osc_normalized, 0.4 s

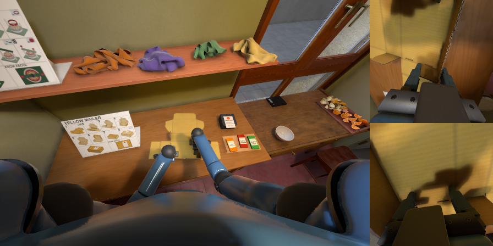R 475 -79 15, 0 0 -100, 100 0 0, 85. L 394 87 77, 27 1 -96, -96 0 -27, 50. Base. Head 0 56. Camera 96 1 914, 56 0 -83, 0 -100 0

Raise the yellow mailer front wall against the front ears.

[0.000, 0.000, 0.000, 0.000, 0.000, 0.000, -0.82, -0.055, -0.268, -0.066, -0.004, 0.380, -0.006, -0.06, 0.000, 0.000, 0.000, 0.000, 0.000]
